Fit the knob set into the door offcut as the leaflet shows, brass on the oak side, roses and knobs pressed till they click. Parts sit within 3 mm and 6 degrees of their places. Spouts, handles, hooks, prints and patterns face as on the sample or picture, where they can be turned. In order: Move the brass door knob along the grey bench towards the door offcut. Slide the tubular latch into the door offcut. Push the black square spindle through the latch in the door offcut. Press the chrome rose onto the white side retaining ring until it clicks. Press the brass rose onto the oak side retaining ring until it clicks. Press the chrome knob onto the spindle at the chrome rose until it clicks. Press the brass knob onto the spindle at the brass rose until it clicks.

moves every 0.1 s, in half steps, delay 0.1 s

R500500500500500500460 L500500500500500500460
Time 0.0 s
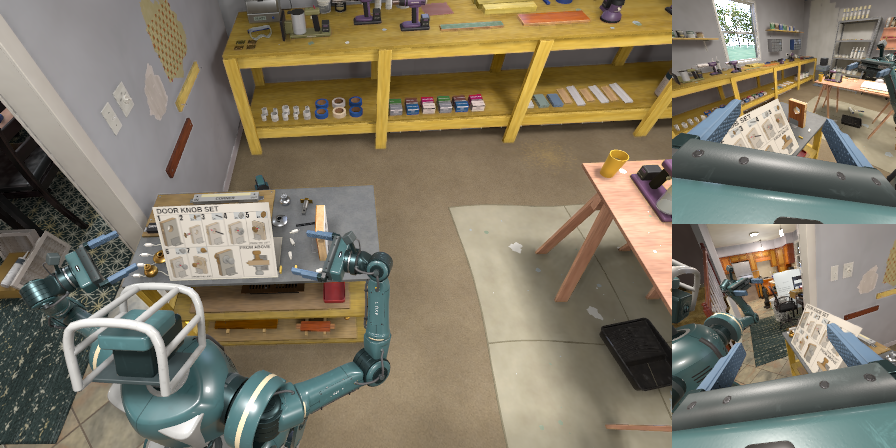C551 R461713395405507530530494595110e506769336 L340706399577507564561523424110e267768383

R502510501498504499460 L493512507496498502460
R508524503495512497460 L479532518492496505460
R511540505490522494460 L466554528487492506467
R515552507486528492460 L458570537481488507500
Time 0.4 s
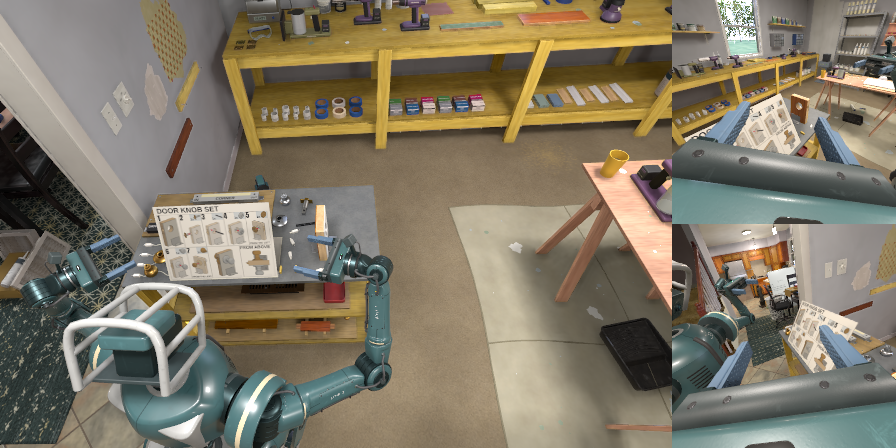C551 R463717396408511538538497592082e507771331 L336713403575512566563521425079e269774383

R517560506486530492468 L453578541479488511500
R520562506486532492500 L450582542479488511500
R520562506485532490500 L447582543479486511500e521560471
R518562504485532490500 L447582543478486512500e506552445
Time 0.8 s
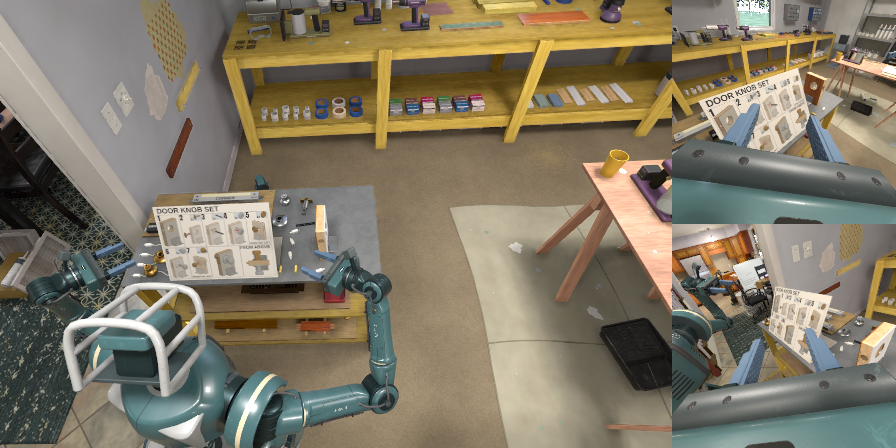C551 R467731397421523557559503581050e511775316 L326730412567528569568514428064e275788379

R518562504485532490500 L447582543478486512500e496542427
R521562504485532490500 L448582541479486511500e492532422
R521562504484532492500 L448582541479488511500e494524430
R521562504484532492500 L447582543478488510500e497516444
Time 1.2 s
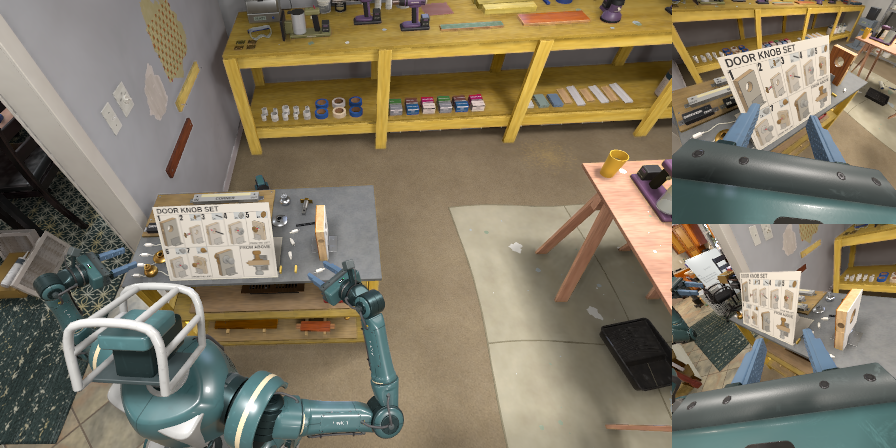C551 R471744398439535571577507563050e512774302 L314749421558544569574508433064e274796364

R520562503485532490500 L447582543478486510500e492504441
R521562501485532490500 L448582541479486511500e491500450
R521562501485532490500 L448582541479486511500e495500466
R522562502485532490500 L448582541479486511500
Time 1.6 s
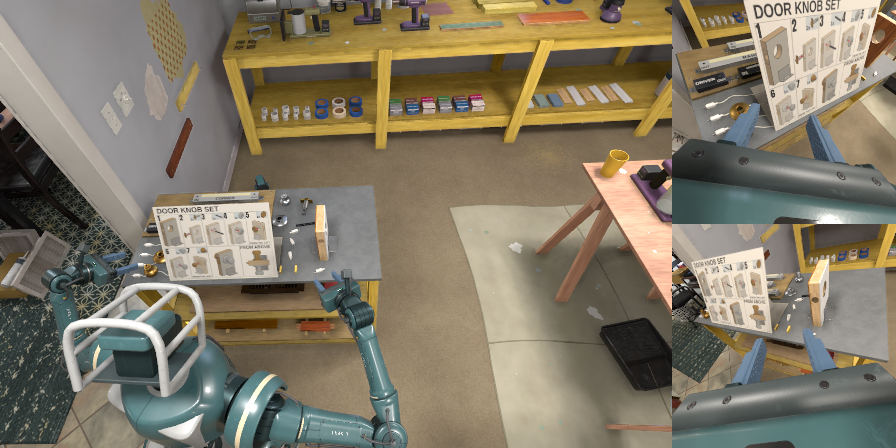C551 R475756398458546578589507544050e513770294 L304765429549558565579503438064e273797355

R521562501485530490500 L450578539479488511500
R522562499485530490500 L453574537481488512500
R522560499486532492500 L459562531485490509500
R520558498485530493500 L469548523487492506500
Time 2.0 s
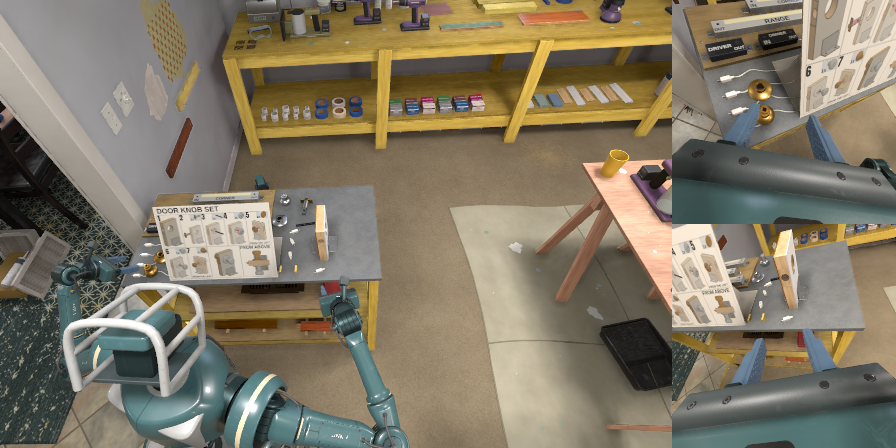C551 R480771398483558580598503518050e513767289 L293783438538572559584500446064e272796351

R515550498487526494500 L482528514492494505500
R513536499490520494500 L494510506
R508522498493512496500
hold
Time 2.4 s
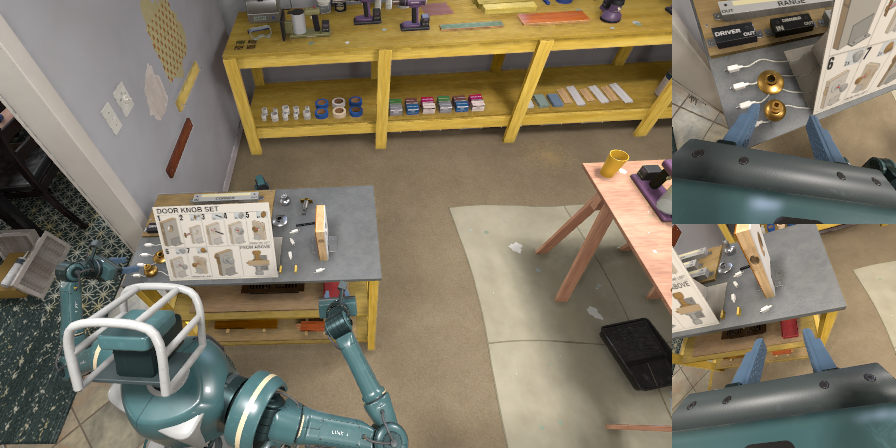C551 R483779398497564577600500504050e513769291 L290787439535574557585500448064e271795351

hold
L499502502500500500480
L503520514
L507538526
L508552533501500498500
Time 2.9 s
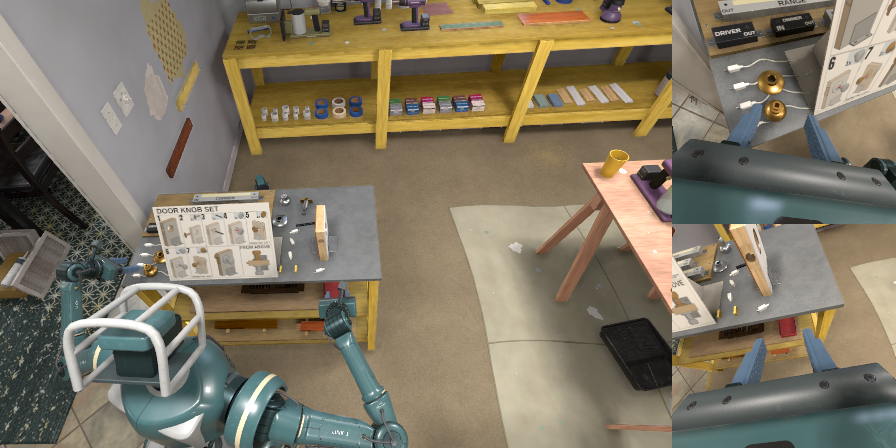C551 R483780398498564576600500503050e513770291 L291790441535574557585500448049e272796351

L508556536
L507552530
L508544521
L506540513
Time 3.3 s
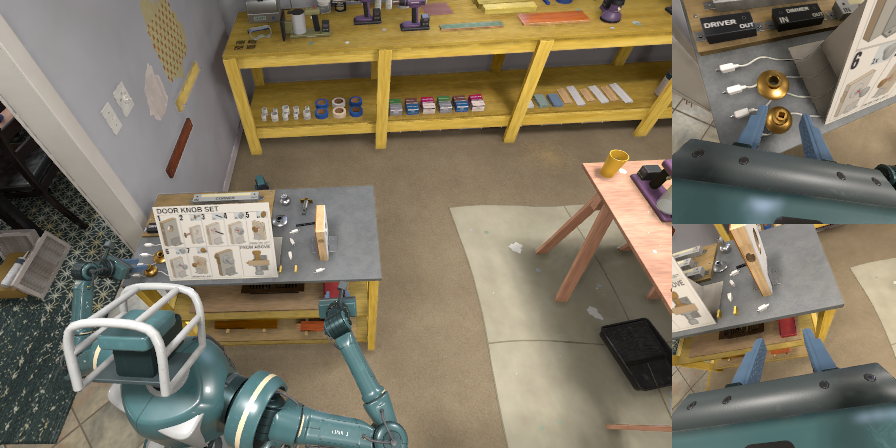C551 R483780398498564576600500503050e513770291 L293802448535574557585500448044e274798351

L505534510
L503520507
hold
hold
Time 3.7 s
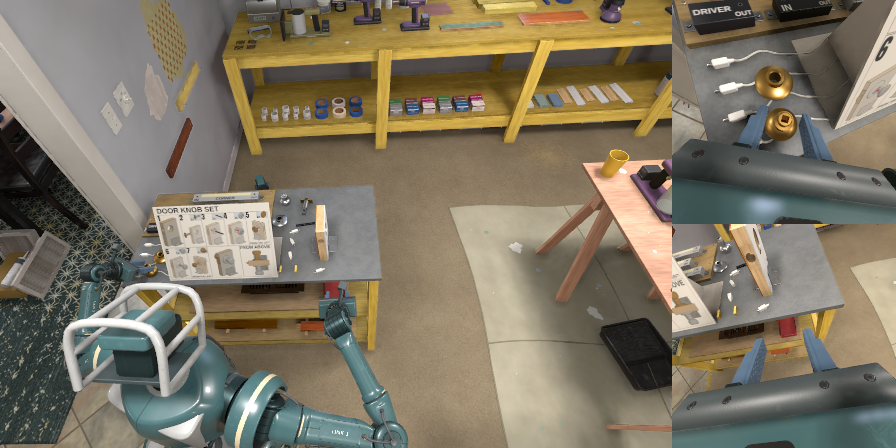C551 R483780398498564576600500503050e513770291 L294808450535574557585500448044e275799351

hold
L500504500
L502506501498500499460
L502504501498500499460
L500502500500500500460
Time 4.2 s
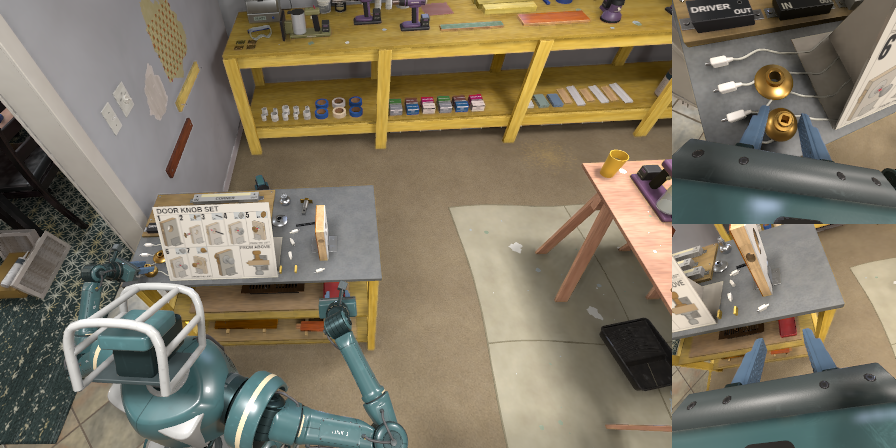C551 R483780398498564576600500503050e513770291 L294808450535574557585499448036e275800351

hold
L500500500
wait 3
L499478497
L500454493
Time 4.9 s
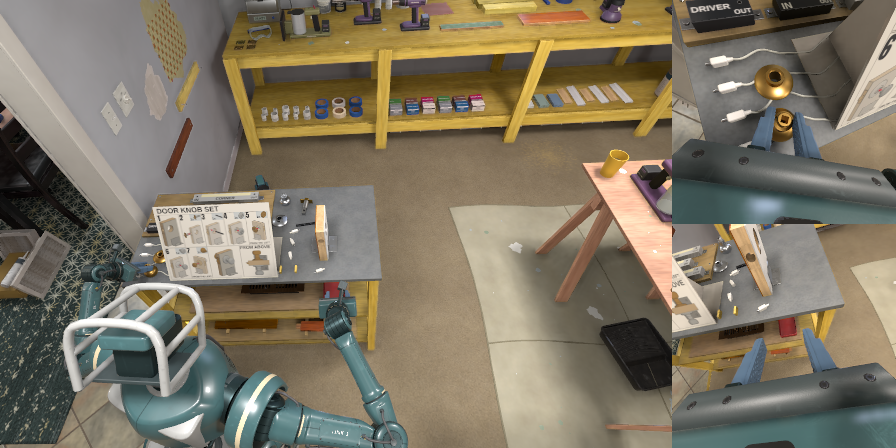C551 R483780398498564576600500503050e513770291 L294808450535574557585500448024e275800351

L508438491500502500500
L522436488500504500500
L544434483500506500500
L563436478500508500500
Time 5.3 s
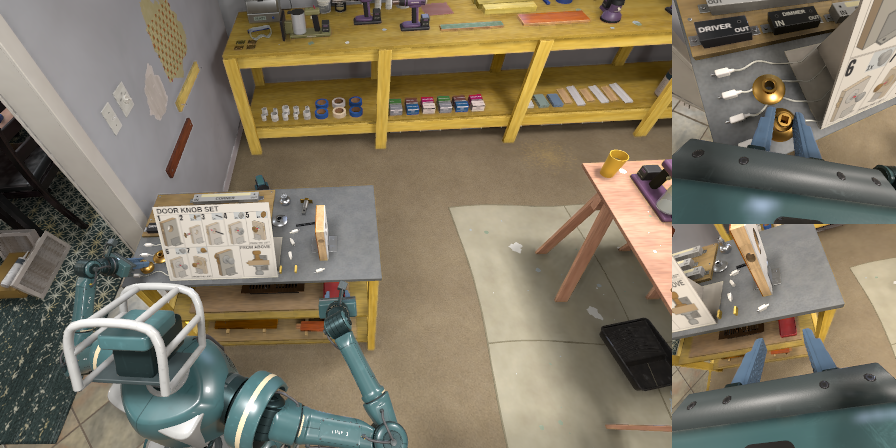C551 R483780398498564576600500503050e513770291 L296797448536574556585499447024e272796354

L573436477500508500500
L576440477500510500500
L581448475501510498500
L588460472501512498500
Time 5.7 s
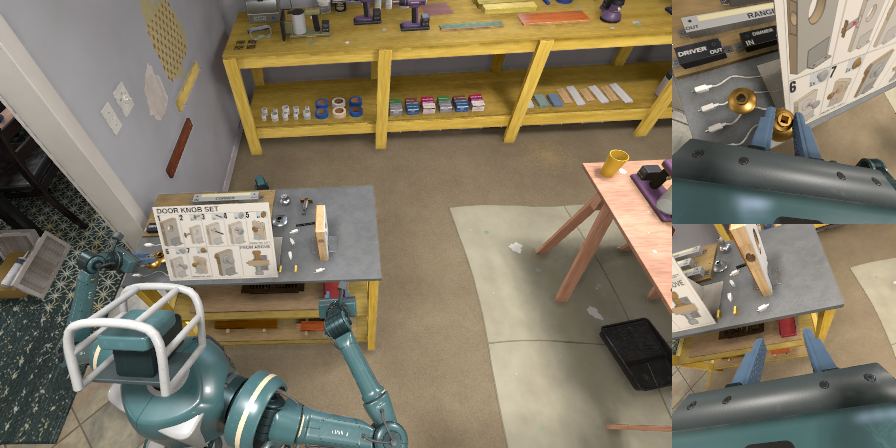C551 R483780398498564576600500503050e513770291 L313781443539575554581500441024e269789362

L594480471500512500500
L595498470498512499500
L591510472499512497500
L582516474501510498500
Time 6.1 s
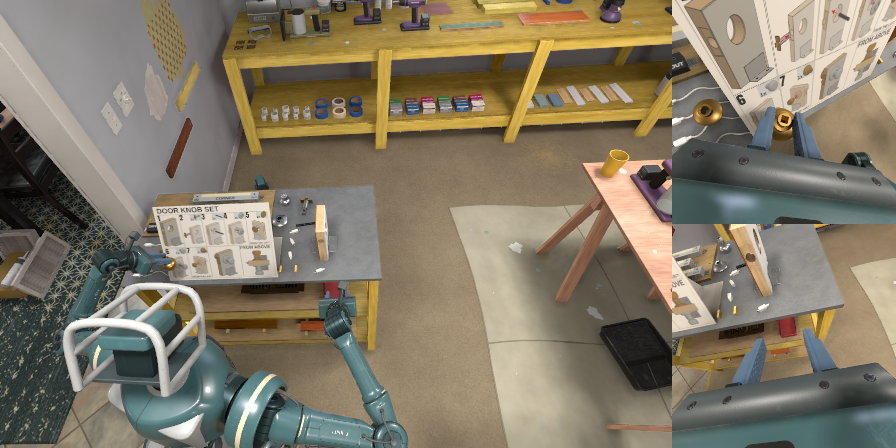C551 R483780398498564576600500503050e513770291 L333778437544575550576500434024e267783368

L565516479500508500500
L547512485500506500500
L523506493
L507502497
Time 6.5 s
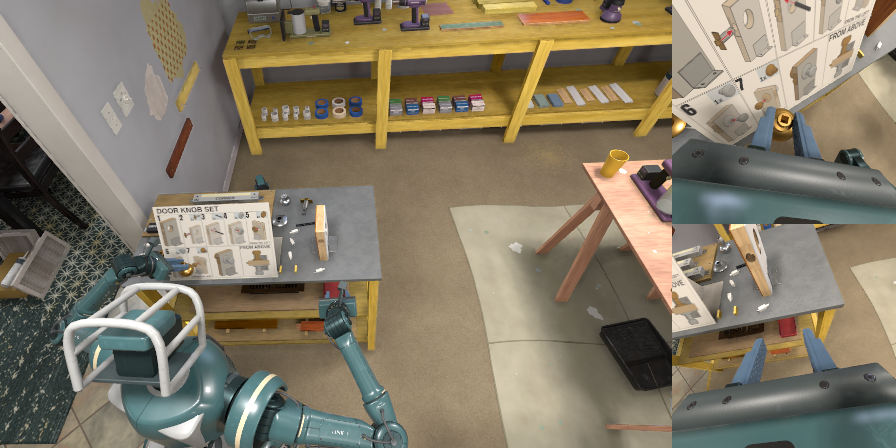C551 R483780398498564576600500503050e513770291 L346781433546574548572500431024e266779372

hold
hold
hold
B500497494
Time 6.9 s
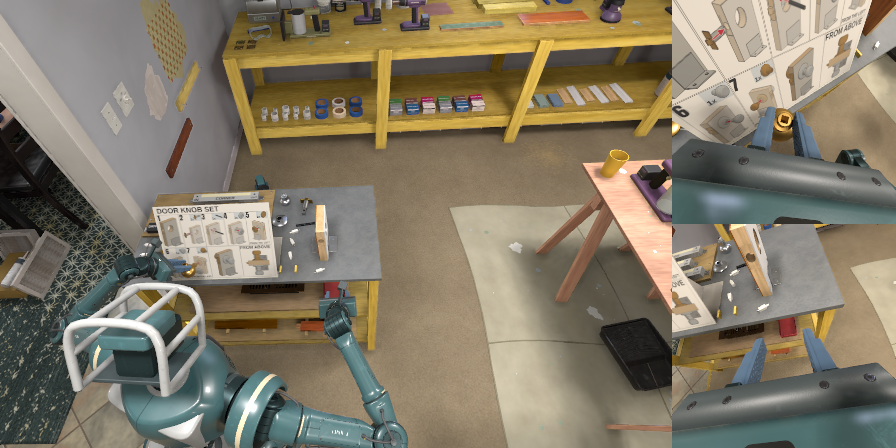C551 R483780398498564576600500503050e513770291 L346781433546574548572500431024e266779372

B501492483
B501487471
L503498499500500500500 B502482460
B502478450
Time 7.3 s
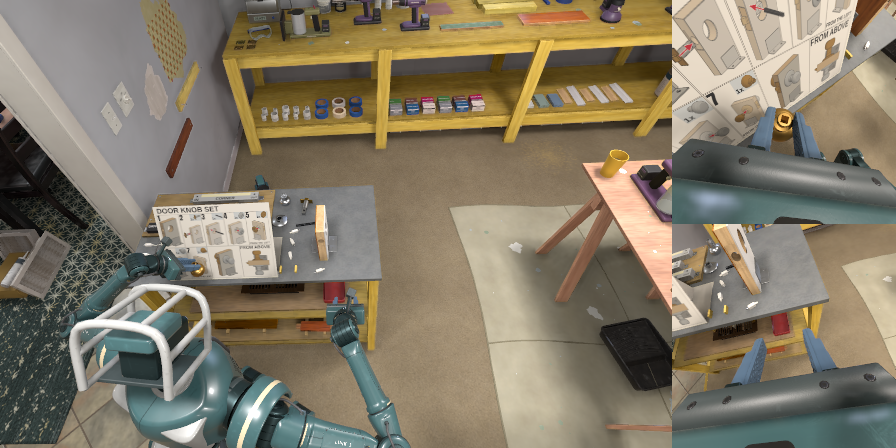C551 R492780390503564576600500497050e514770284 L357781434549574545568500426024e272779376

B502474441
B502470433
B502467428
B501466425
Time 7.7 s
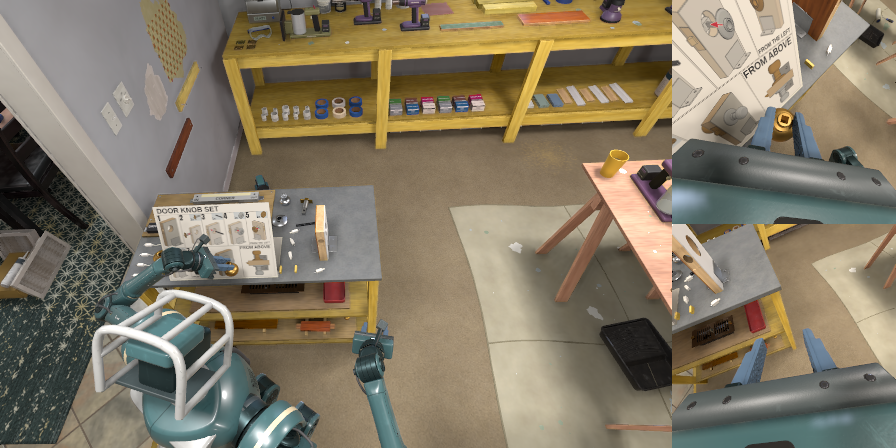C551 R515780364517564575598500478050e518770257 L392781432557574535553500415024e295779390

R500500500 B501466424
B502466424
B502467426
B502469430
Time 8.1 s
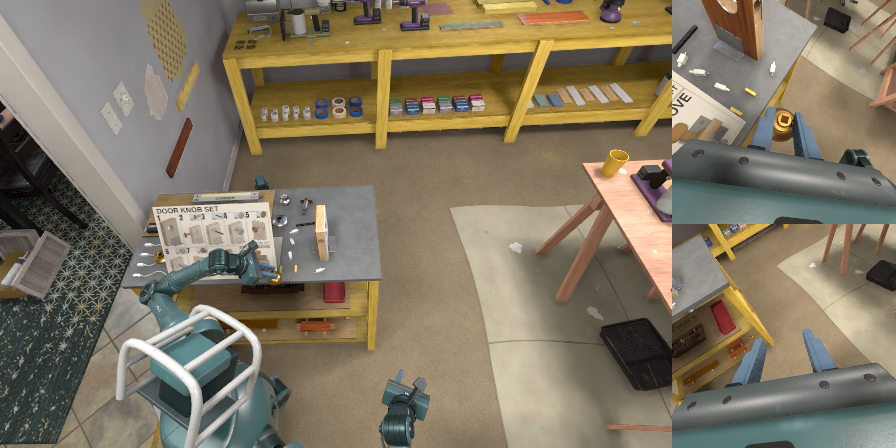C551 R539780321535564568589500454050e513770213 L437781418564574519529500404024e337779404

B501472436
B501475444
B502479453
B502484463
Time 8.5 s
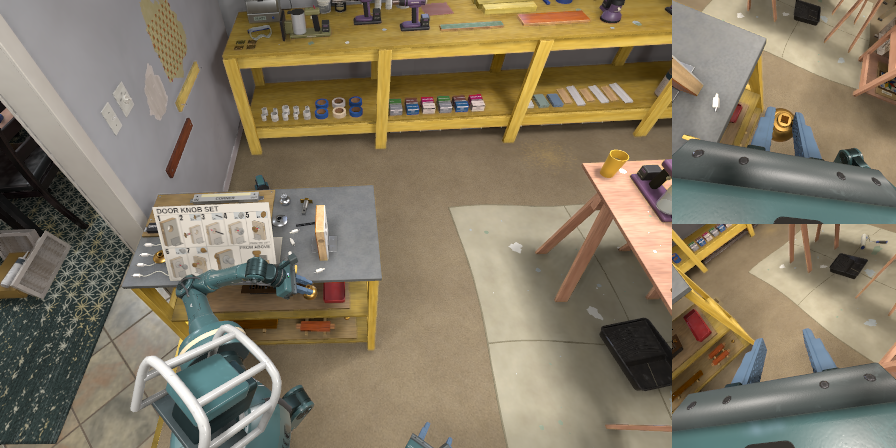C551 R548780289547564561579500439050e504770188 L465781403566574508512500401024e364779406

B501489475
B500494487
B501498497
B504499502
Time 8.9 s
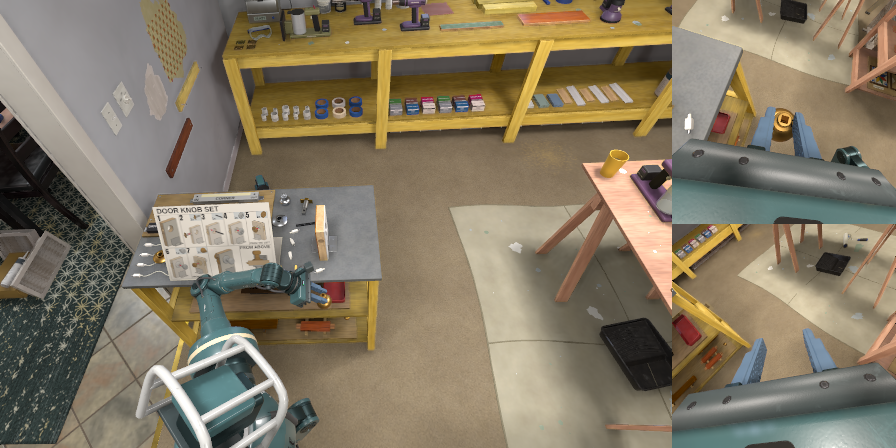C551 R550780279550564558576500435050e500770181 L472781397567574505507500400024e372779406

B508497505
B512495507
B515494509
B519492511
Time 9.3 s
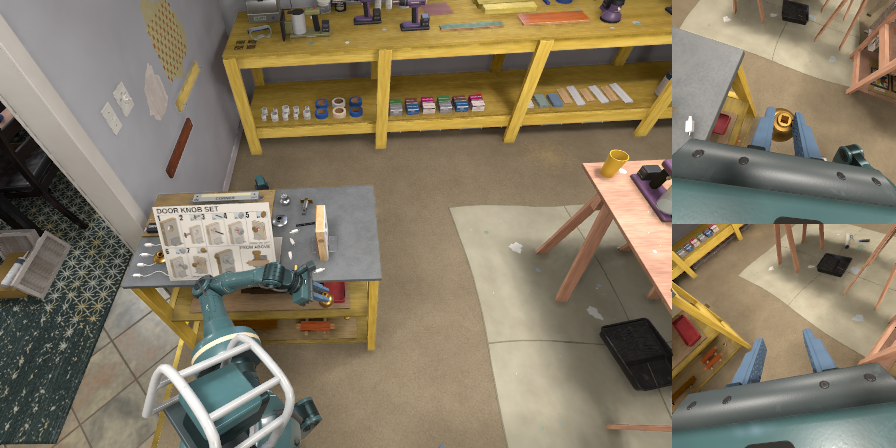C551 R555780283548564559577500437050e507770183 L475781399567574506509500400024e374779405

B523490513
B527489516
B531488518
B534487520
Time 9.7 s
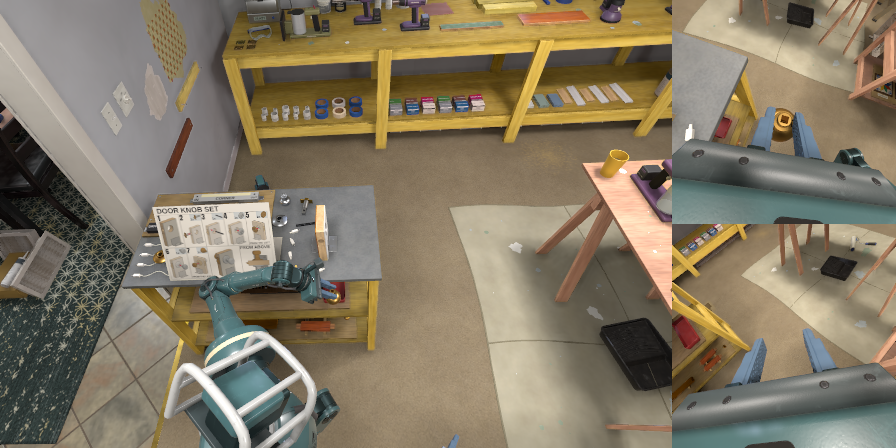C551 R565780288546564561580500440050e519770186 L481781402566574508513500401024e379779404

B538485522
B541484524
B544483526
B547482528
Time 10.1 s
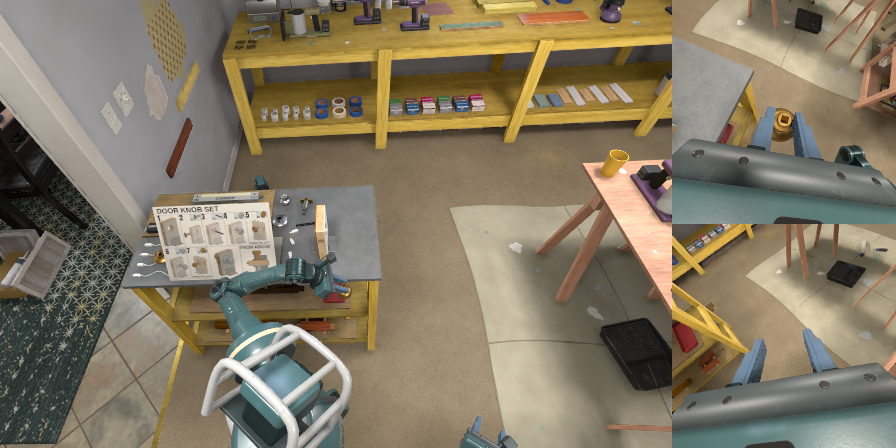C551 R586780302541564565584500446050e550770197 L492781408566574514521500402024e391779402

B550481530
B553480531
B555479533
B558478534
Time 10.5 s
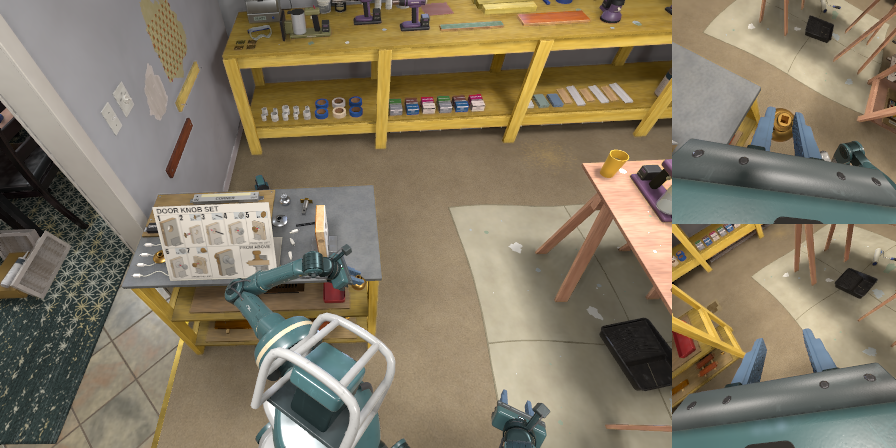C551 R605780317536564568588500453050e574770208 L503781415564574519529500404024e401779401

B560477535
B562477536
B564476538
B565476539
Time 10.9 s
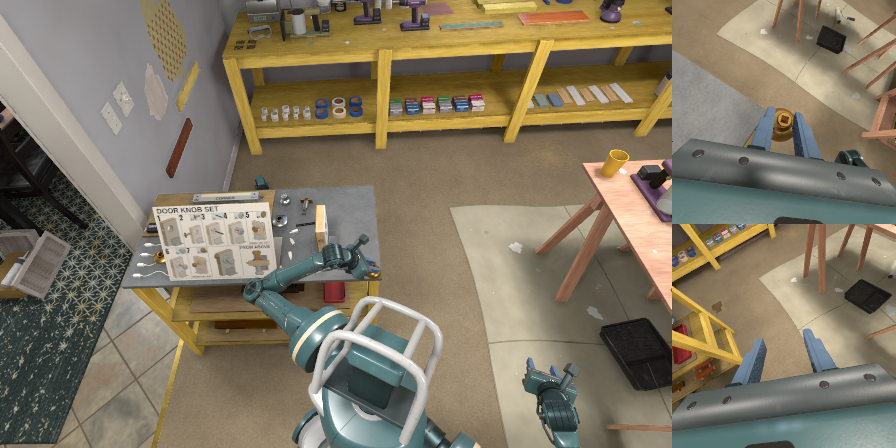C551 R632780343527564572594500465050e619770233 L518781428561574527540500408024e421779401

B567475539
B568475540
B569474541
B569474541
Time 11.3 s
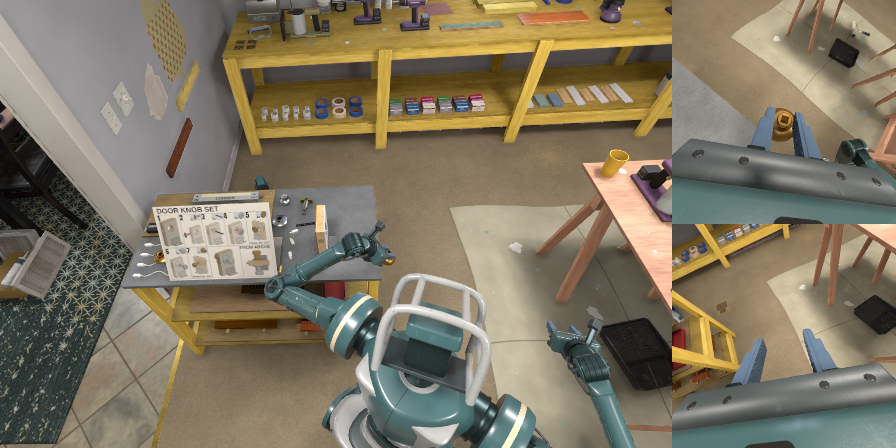C551 R655780372518564574597500476050e655770261 L532781442558574534551500414024e439779404

B570474541
B571474541
B571474541
B571474541
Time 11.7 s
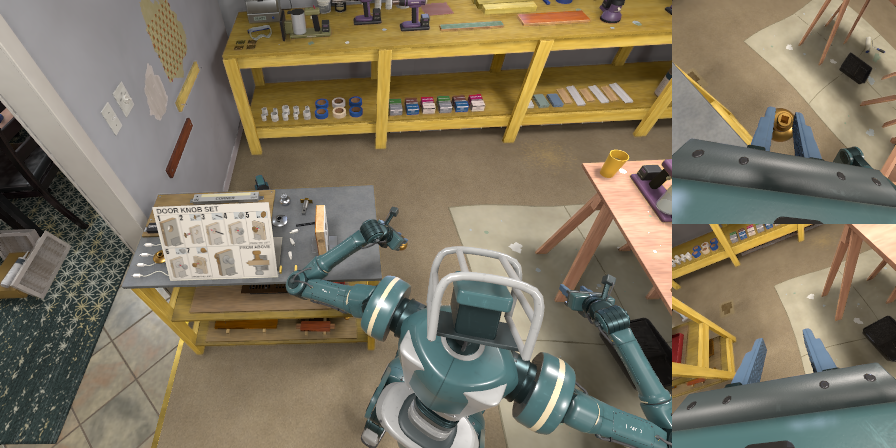C551 R675780404508564576599500489050e689770295 L544781458553574541562500421024e456779409

B570474541
B569474541
B568475541
B567475540
